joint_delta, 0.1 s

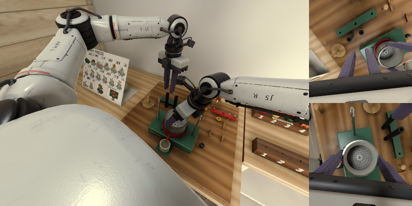R joints 108 -15 -118 73 -57 44 -11, 420 220 130, 3 37 -93, 100 -8 0, 103. L joints 110 55 -107 92 -79 89 30, 490 330 205, 0 0 -100, -9 -100 0, 30. Torso joints 378. Base. Head 46 45. Camera 127 59 549, 49 51 -71, 72 -69 0

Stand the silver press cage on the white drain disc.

R496499498498499498499493 B500500500 E500499
